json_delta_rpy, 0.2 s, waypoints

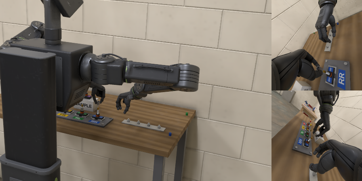R 368 -170 951, 9 19 -98, 41 89 21, 27, tips 13 20 104, 20 59 106, 5 59 105, -8 34 55, -18 33 50. L 380 -35 963, 0 0 -100, -74 68 0, 3, tips 13 -29 104, 14 -50 105, 6 -38 53, -8 -35 47, -18 -35 43. Base. Camera -1072 -769 1567, 89 33 -31, 36 -93 5

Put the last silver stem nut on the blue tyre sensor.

{"right": {"position": {"x": -0.2, "y": 0.1, "z": -0.2}, "thumb": {"thumb_x": 0.0, "thumb_y": -0.4, "thumb_z": 0.0}, "index": {"index_x": 0.0, "index_y": 0.1, "index_z": 0.0}, "middle": {"middle_x": 0.0, "middle_y": 0.1, "middle_z": 0.0}, "ring": {"ring_x": -0.1, "ring_y": 0.7, "ring_z": -0.9}, "little": {"little_x": 0.5, "little_y": 0.8, "little_z": -0.5}}, "left": {"position": {"x": -0.4, "y": 0.4, "z": -7.7}, "rotation": {"roll": 0.0, "pitch": 0.0, "yaw": 0.1}, "grip": 0.00, "thumb": {"thumb_x": 1.6, "thumb_y": -9.8, "thumb_z": -3.7}, "index": {"index_x": 1.4, "index_y": 10.1, "index_z": -3.6}, "middle": {"middle_x": 0.0, "middle_y": 0.0, "middle_z": -0.1}, "ring": {"ring_x": -0.1, "ring_y": 0.7, "ring_z": 0.5}, "little": {"little_x": 0.3, "little_y": 0.0, "little_z": 0.0}}}
